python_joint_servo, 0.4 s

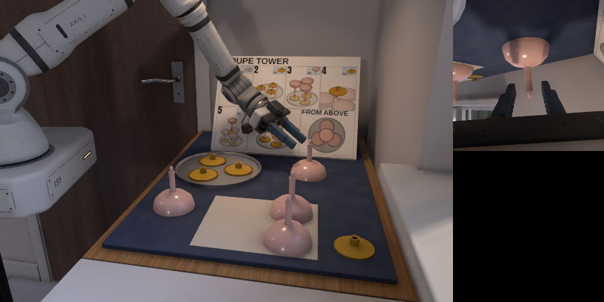R joints -31 52 96 -90 54 143, 700 179 95, 69 -52 -50, 61 79 1, 40. Torso joints 553. Camera 582 -761 422, -6 93 -35, 100 6 -2
arm.servo_j([-0.546, 0.907, 1.671, -1.572, 0.935, 2.488])
arm.gripper.move(0.040)
torso.move(0.553)

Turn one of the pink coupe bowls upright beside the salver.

arm.servo_j([-0.526, 0.929, 1.652, -1.592, 0.924, 2.492])
